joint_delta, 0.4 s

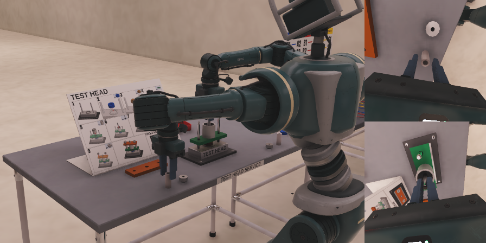R joints 99 13 -96 88 -81 86 -16, 455 6 154, 0 0 -100, -100 0 0, 11. L joints 99 75 -116 126 81 -75 -38, 342 308 49, 0 0 -100, -100 0 0, 35. Torso joints 376. Base. Camera -645 1149 628, 71 -64 -30, -67 -74 0

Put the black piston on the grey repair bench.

R550498537479547555488489 L588443532506599433544530 B500500500
